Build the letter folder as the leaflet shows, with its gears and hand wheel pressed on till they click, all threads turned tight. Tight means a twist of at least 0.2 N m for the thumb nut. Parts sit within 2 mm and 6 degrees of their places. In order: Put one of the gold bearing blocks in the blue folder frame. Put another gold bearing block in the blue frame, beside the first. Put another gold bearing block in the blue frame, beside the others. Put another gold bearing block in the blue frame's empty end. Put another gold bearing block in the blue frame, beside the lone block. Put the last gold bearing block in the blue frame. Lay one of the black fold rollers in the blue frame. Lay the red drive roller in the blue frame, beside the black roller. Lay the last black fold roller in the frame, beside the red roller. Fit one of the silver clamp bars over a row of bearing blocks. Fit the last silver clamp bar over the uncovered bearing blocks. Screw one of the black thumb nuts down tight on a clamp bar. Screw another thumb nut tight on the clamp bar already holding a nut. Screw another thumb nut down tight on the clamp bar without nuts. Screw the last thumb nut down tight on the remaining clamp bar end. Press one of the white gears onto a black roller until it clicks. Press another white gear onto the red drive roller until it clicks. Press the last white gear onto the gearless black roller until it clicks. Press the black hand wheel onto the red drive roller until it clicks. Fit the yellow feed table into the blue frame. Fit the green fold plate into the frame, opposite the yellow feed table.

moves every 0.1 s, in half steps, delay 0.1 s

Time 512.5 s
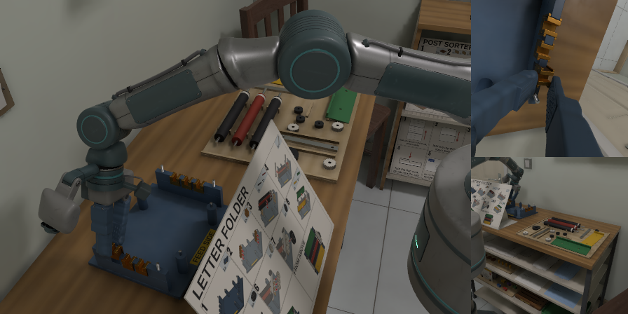C540 R429681392489592464461462416018e526587409

hold
R500502500
R501510502
R501516502
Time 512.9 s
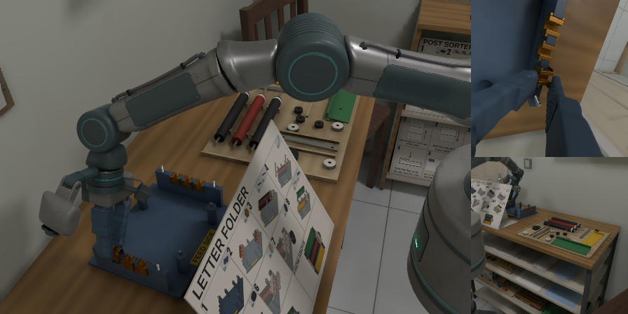C540 R430681392488592464461462416018e526587409

R501514502
R501506502
hold
hold
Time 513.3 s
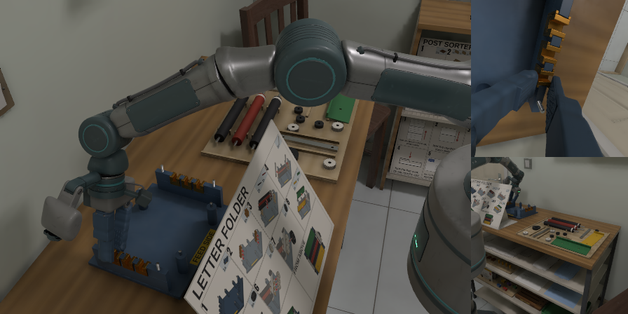C540 R429685392488592463461462416018e525589409

R502498499501500502510
R502498499501500502509
hold
hold
R504494503
